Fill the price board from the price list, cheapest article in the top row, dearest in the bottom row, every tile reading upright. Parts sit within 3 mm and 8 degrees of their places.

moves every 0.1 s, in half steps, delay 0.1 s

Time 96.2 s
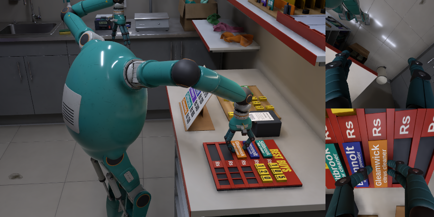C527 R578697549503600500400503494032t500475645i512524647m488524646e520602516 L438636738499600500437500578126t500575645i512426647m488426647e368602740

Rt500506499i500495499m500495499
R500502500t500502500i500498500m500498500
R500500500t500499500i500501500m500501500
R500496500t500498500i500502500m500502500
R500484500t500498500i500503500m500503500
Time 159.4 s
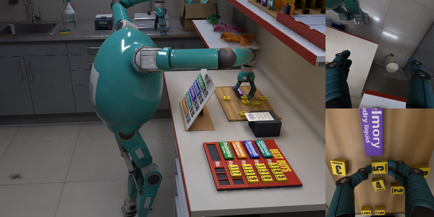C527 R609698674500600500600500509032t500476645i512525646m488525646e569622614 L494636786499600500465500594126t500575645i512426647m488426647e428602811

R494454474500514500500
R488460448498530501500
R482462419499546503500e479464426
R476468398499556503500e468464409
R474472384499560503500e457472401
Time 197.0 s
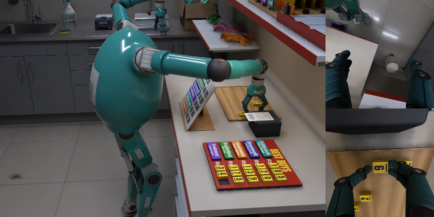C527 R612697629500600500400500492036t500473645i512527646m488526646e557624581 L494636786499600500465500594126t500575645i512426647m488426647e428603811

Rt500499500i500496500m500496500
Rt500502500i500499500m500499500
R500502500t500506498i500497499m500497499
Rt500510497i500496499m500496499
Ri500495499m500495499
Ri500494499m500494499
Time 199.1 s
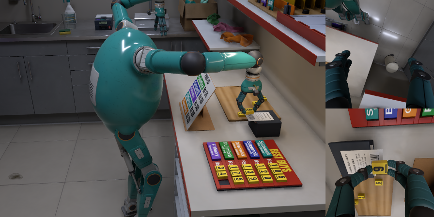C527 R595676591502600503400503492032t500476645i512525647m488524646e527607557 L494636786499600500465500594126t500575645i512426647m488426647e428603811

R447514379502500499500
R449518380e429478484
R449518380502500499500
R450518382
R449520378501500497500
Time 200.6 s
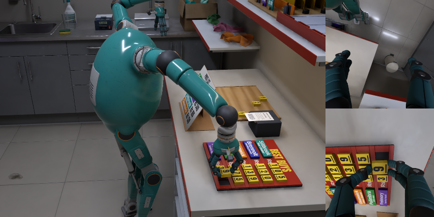C527 R556689502506599508401507492032t500476645i512525647m488524646e507605550 L494636786499600500465500594126t500575645i512426647m488426647e428603811

R498504496
hold
hold
R500510500498498501500
R503520501497498504500
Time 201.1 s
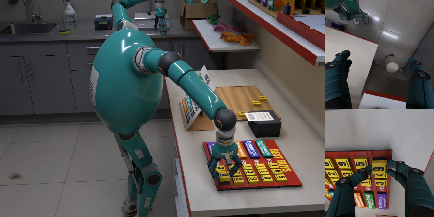C527 R555691499507599508401508492032t500476645i512525647m488524646e509606550 L494636786499600500465500594126t500575645i512426647m488426647e428603811

R503520501
R500514500
R496508497
R496504497498500501500
R498504501491500504500t500507499i500493498
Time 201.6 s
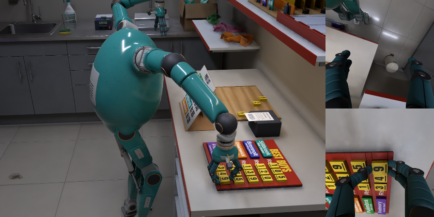C527 R555695499506600506401506491032t500476645i512525647m488524646e511607550 L494636786499600500465500594126t500575645i512426647m488426647e428603811

R502506504484500508500
hold
R500502500496500500500
R500500500
R500500500500500500500
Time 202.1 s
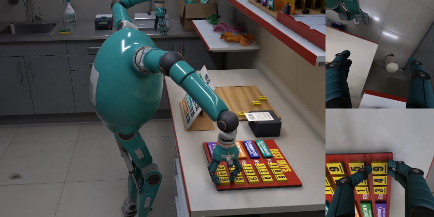C527 R555696499502600498400502491032t500475646i512524646m488523646e509606550 L494636786499600500465500594126t500575645i512426647m488426647e428603811

Rt500507498i500496499m500496499
Rt500502500i500499500m500499500
R500502500t500499500i500501500m500501500
Rt500498500i500502500m500502500
R500498500t500497500i500503500m500503500
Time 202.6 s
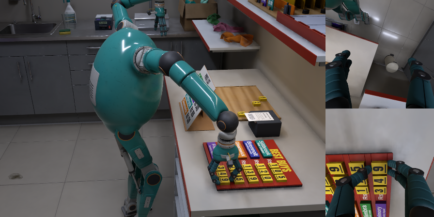C527 R555696499502600498400502491033t500474646i512524646m488524646e509606550 L494636786499600500465500594126t500575645i512426647m488426647e428603811

R500484500i500503500m500503500
R503468501t500496500i500504500m500504500
R509454509t500488499i500512500m500512500
R519444515501500502500t500481499i500519500m500519500
R531436522t500476499i500525500m500525500
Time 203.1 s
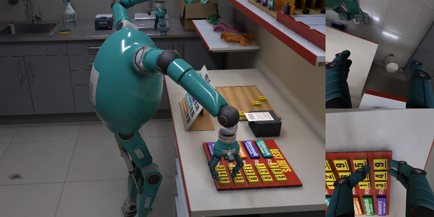C527 R556690500502600499400502491045t500468646i512530646m488530646e506604550 L494636786499600500465500594126t500575645i512426647m488426647e428603811

R539430530501502502500t500477500i500527500m500528500
R547432537t500473500i500527500m500526500
R552440541501500502500t500481501i500521500m500521500
R550450538501500502500t500488500
R543460532503502501500t500494500
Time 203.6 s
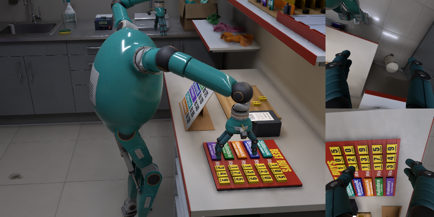C527 R567673508501600499400501492121t500430646i512569647m488569647e507601551 L494636786499600500465500594126t500575645i512426647m488426647e428603811

R531472522i500501500m500501500
R521482514
R511490508
hold
hold
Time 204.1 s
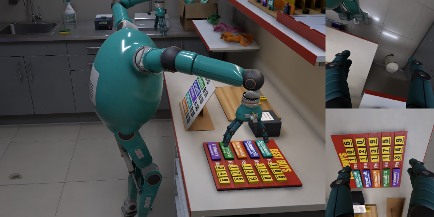C527 R575665514500600500400500493126t500424646i512574647m488574647e511602552 L494636786499600500465500594126t500575645i512426647m488426647e428603811

hold
hold
hold
hold
hold
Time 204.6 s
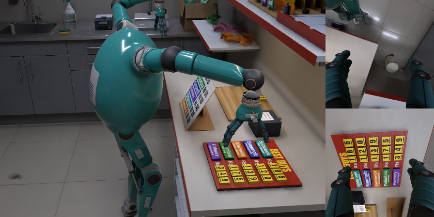C527 R575665514500600500400500492126t500424646i512574647m488574647e511602552 L494636786499600500465500594126t500575645i512426647m488426647e428603811

hold
hold
hold
hold
hold
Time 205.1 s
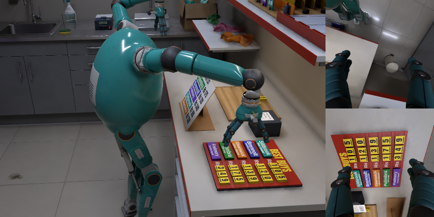C527 R575665514500600500400500492126t500424646i512574647m488574647e511602552 L494636786499600500465500594126t500575645i512426647m488426647e428603811

done
